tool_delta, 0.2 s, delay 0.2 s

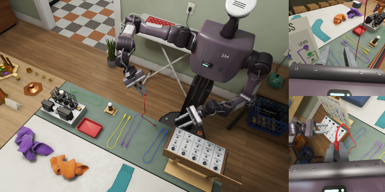R 54 820 624, 56 71 -43, -82 44 -35, 11. L 263 979 541, -85 45 -27, -32 -4 95, 36. Base. Camera 1277, 5 80 59, 100 -7 0

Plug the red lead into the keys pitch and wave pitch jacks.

R568452420495528457490 L477556579491489508500 B500500500
